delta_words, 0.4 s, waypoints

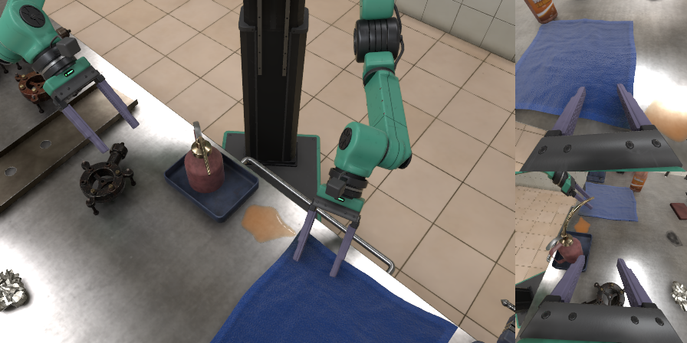R -256 621 529, 59 67 -46, -61 0 -79, 62. L 102 768 347, -32 68 -66, -90 0 44, 60. Camera 1665, -1 81 58, 100 1 0

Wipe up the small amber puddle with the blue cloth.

R away 1 L left 2 down 10 near 3 tipaway 0
